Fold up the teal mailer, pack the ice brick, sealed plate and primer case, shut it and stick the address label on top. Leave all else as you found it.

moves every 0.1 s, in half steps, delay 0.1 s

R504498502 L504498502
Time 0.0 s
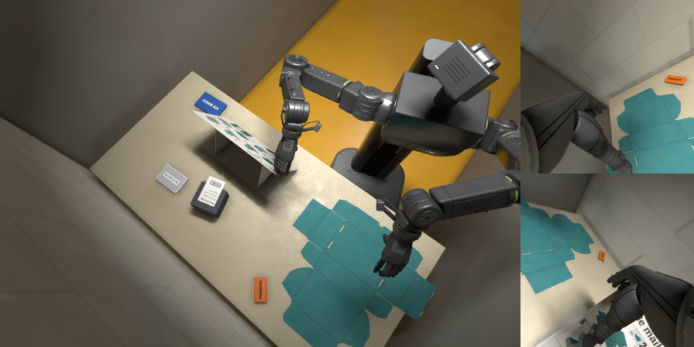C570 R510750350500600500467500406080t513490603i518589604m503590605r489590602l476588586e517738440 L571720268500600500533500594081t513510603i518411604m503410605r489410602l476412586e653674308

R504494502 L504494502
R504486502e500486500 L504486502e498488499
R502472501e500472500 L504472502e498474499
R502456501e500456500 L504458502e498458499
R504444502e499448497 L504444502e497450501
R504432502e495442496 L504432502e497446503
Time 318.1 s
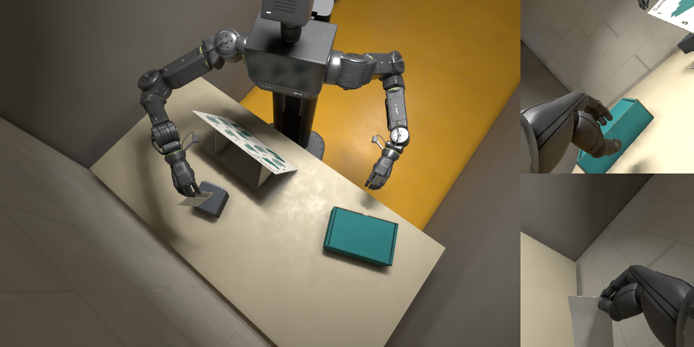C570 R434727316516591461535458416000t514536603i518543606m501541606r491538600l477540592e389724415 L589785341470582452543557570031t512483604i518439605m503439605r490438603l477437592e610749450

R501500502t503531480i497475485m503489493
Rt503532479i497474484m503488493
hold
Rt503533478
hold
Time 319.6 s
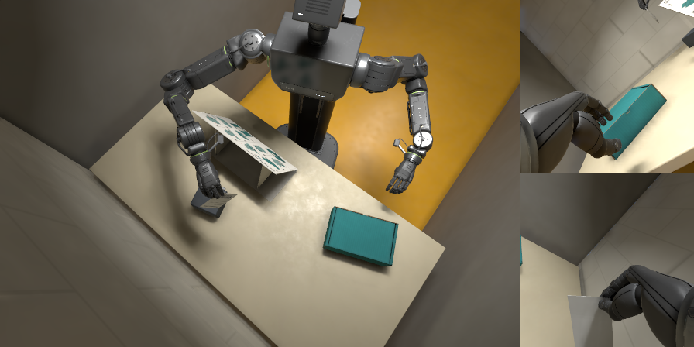C570 R456727315515591461533458416000t514536603i518543605m504542606r491538600l477540592e410724415 L611785336469582452545557569031t512483604i518439605m503439605r490438603l477437592e632749445

B489567491
B489568491
B488568491
B488568491
B489565491
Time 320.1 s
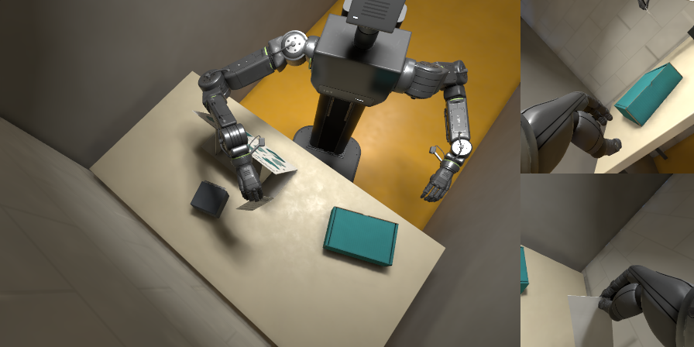C570 R487727312514591460531458415000t514536603i518543605m503542606r491538600l477540592e444724414 L642785328467582453547557567031t512483604i518439605m503439605r490438603l477437592e666749436

B490560492
B491554493
Rt501532479m501487492r499500500 B492547494
B493539494
B494531496
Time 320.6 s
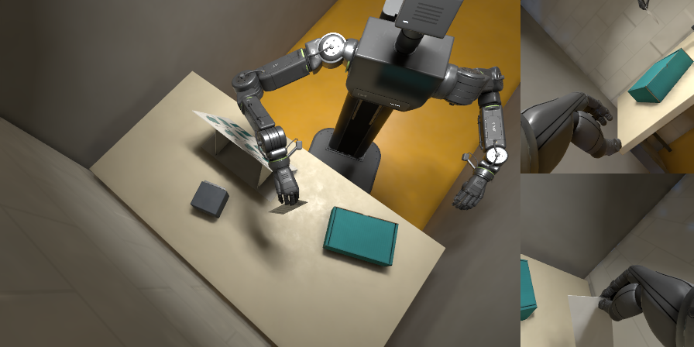C570 R513727308513591460528458414000t514536603i518543605m504542606r490538600l477540592e473724412 L668785321466582454549557566031t512483604i518439605m503439605r490438603l477437592e696749428

B496521497
B498511499
hold
hold
hold
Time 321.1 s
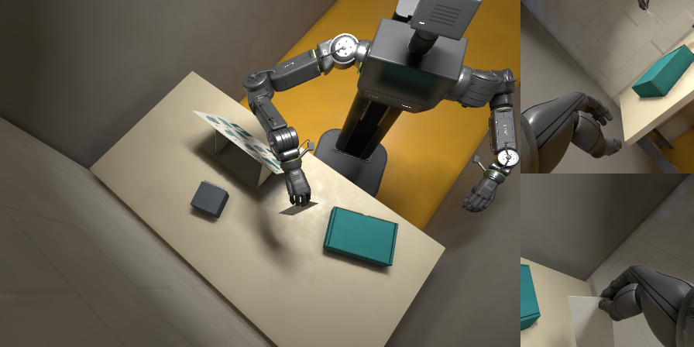C570 R519727308512591460528458414000t513536603i518543605m504542606r490538600l477540592e483724411 L675785319465582455549557565031t512483604i518439605m503439605r490438603l477437592e706749425

Rt501531480i497472482r500500501
hold
hold
hold
Rr501499500
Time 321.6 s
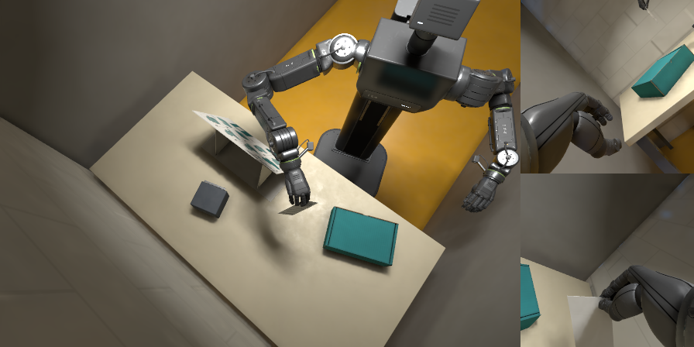C570 R519727308513591460528458414000t513536603i518543605m504542606r490538601l477540592e483724411 L675785319465582455549557566031t512483604i518439605m503439605r490438603l477437592e706749425

hold
hold
R508502503497498499500 L497498499502502499500
R536528502491488495500 L482496488513510499500e531486465
R570556501485476489500 L464494476524518496500e552478433
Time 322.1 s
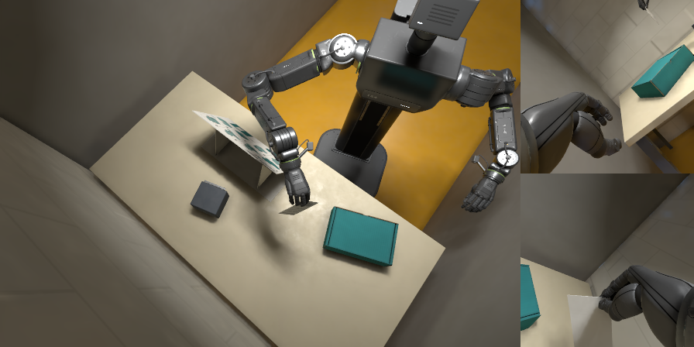C570 R519728308513590459528457414000t514536603i518543605m504542606r490538601l477540592e483724411 L674785319465582455550557566031t512483604i518439605m503439605r490438603l477437592e706749425

R596578501479466485500 L452492464533524495500e558478406
R607586501477462481500 L448490459536526493500e557476387
R608588500475460482500 L446490460538528493500
R607588501475462482500t500531481 L444488460539528495500
R607588501475462482500 L443490461537528495500
